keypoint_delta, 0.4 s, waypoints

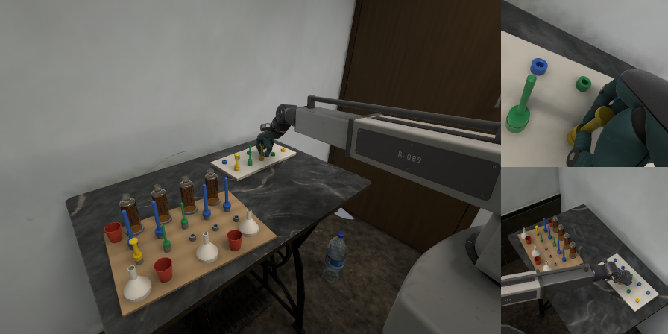R 54 464 946, -10 99 -11, -44 6 90, 0, tips 19 37 102, 20 58 102, 7 32 70, -8 29 66, -17 31 57. Base. Camera 499, 1 48 88, 100 -1 0

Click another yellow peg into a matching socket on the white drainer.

R500495500503501496499501504t500493501i499506501m500501502r500500501l501500501 B500500500
